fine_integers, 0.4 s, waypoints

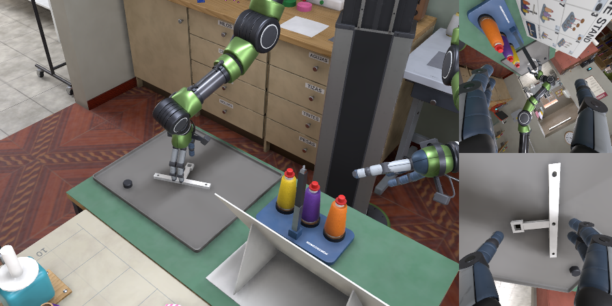R 451 -453 869, 1 -1 -100, 100 7 1, 105, tips 0 -62 146, 12 60 147, -12 60 147. L 626 88 1140, -7 -78 -62, 70 -48 53, 126, tips 0 75 145, 12 -74 147, -12 -74 147. Base. Camera 1405 45 1787, -73 -27 -63, -35 94 0
45120,-45319,86926,21328,22887,43,10516,0,-6193,14553,1152,6038,14704,-1151,6028,14672,62629,8840,113990,21276,8321,-4973,12610,0,7515,14545,1151,-7405,14655,-1152,-7405,14655,0,0,0

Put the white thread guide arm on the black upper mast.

45172,-45059,83993,21292,23116,40,10536,0,-6213,14549,1152,6063,14700,-1151,6054,14668,62633,8908,113992,21271,8315,-4977,12610,0,7519,14543,1152,-7410,14652,-1151,-7410,14652,6,-2,0
